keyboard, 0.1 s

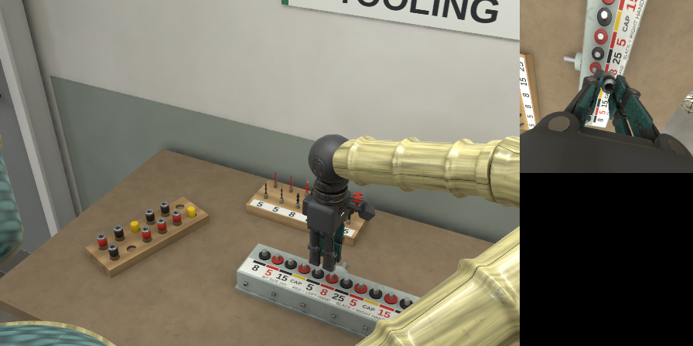R 117 795 874, -1 100 0, -53 -1 -85, 20. Base. Camera 942, -1 56 83, 100 2 0

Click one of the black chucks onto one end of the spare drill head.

> d21 r2 s8 q1 x20
